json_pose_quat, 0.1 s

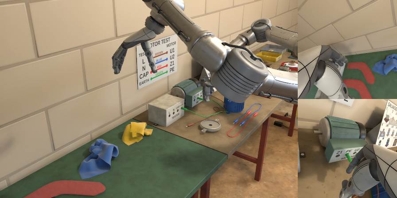R 641 -292 92, 10 10 -99, 57 -82 -2, 9, tips 17 33 122, 18 68 124, 7 47 80, -11 43 71. L 611 453 512, 0 0 -100, -89 -46 0, 104, tips 9 10 133, 25 -112 135, 6 -113 135, -11 -113 131. Camera 64 1250 833, 48 -77 -41, -85 -52 -2
{"right": {"position": [0.641, -0.292, 0.092], "rotation": [0.032, -0.953, -0.296, -0.064], "gripper": 0.009, "thumb": [0.017, 0.033, 0.122], "index": [0.018, 0.068, 0.124], "middle": [0.007, 0.047, 0.080], "ring": [-0.011, 0.043, 0.071]}, "left": {"position": [0.611, 0.453, 0.512], "rotation": [0.001, -0.855, 0.519, -0.001], "gripper": 0.104, "thumb": [0.009, 0.010, 0.133], "index": [0.025, -0.112, 0.135], "middle": [0.006, -0.113, 0.135], "ring": [-0.011, -0.113, 0.131]}}

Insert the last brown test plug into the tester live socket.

{"right": {"position": [0.640, -0.248, 0.089], "rotation": [0.034, -0.911, -0.406, -0.057], "gripper": 0.008, "thumb": [0.017, 0.034, 0.122]}}
